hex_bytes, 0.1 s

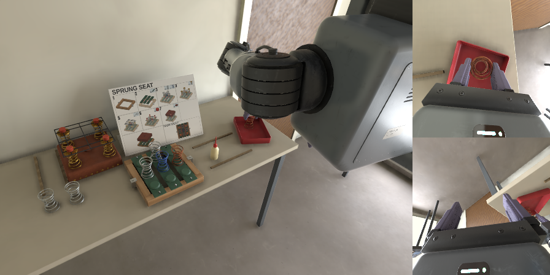R 508 663 814, -13 94 32, -99 -12 -4, 94. L 254 704 1064, -11 90 42, 97 0 25, 46. Base. Camera 773, 3 62 78, 100 -5 0

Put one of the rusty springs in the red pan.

80080080080080080000080080080080080080044B800800800
